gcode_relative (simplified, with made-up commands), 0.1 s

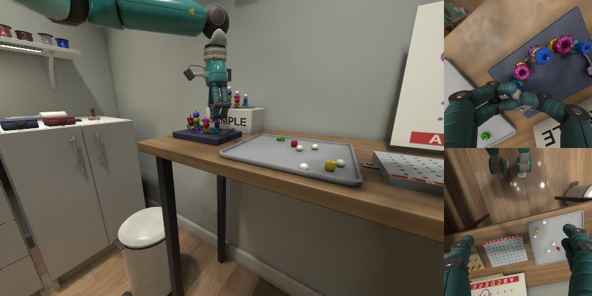R 370 42 1045, 0 0 -100, 0 100 0, 126, tips 0 -75 146, 12 74 147, -12 74 147. L 479 415 863, 2 0 -100, 45 89 1, 2, tips 0 11 129, 12 -9 133, -12 -7 131. Base. Camera 157 67 917, 67 68 -28, 71 -70 0

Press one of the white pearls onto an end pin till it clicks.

T2 G91 G1 X0.0 Y0.0 Z0.0 A0.0 B0.0 C0.0 S0.0
T2 M100 (thumb) 0.0 2.3 1.6
T2 M100 (index) 0.0 -2.5 1.6
T2 M100 (middle) 0.0 -2.1 1.7
